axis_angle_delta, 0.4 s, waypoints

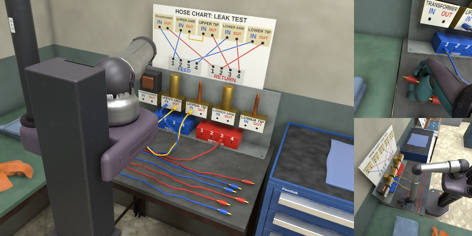R 534 339 -2, 15 41 -90, 94 -33 0, 14, tips 18 27 106, 17 68 108, 6 44 74, -10 40 66, -21 39 60. Base. Camera -553 -469 802, 80 36 -47, 44 -90 5

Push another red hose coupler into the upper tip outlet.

position: 0.0 0.0 0.0; rotation: -0.78 -0.28 0.56 0.1; gripper: 0.7; thumb: 0.0 0.5 0.0; index: 0.1 -0.5 0.0; middle: 0.0 0.0 0.0; ring: 0.0 0.0 0.0; little: 0.0 0.0 0.0
